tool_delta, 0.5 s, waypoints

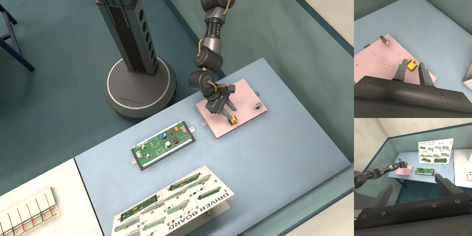R -443 424 587, 68 56 -47, -61 9 -79, 110. L 157 943 377, 60 73 -33, -48 0 -88, 30. Camera 1037, -7 93 36, 100 7 0

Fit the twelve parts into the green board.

R500500500500500500500 L536436533547500449500
